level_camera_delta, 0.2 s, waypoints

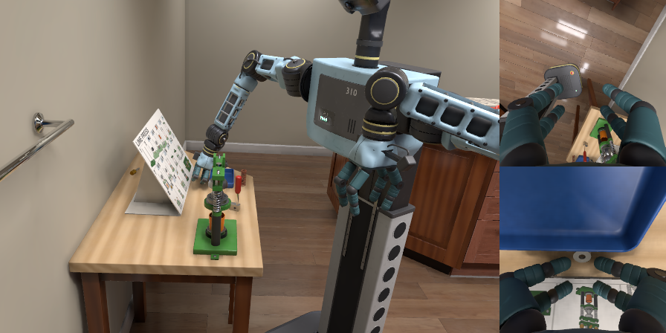R -173 691 1446, -35 94 -3, 8 0 -100, 26, tips 19 -21 109, 19 21 109, -19 21 109, -19 -21 110. L 245 340 666, 1 100 0, -93 1 -37, 54, tips 18 35 131, 19 -35 131, -19 -36 131, -19 35 131. Base. Camera 1455, 2 39 92, 100 -6 0

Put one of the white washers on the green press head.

R500508501499500499500t500500500i500500500m500500500r500501500 L500500500500500501500t500500499i500499499m500501500r500500500 B500500500
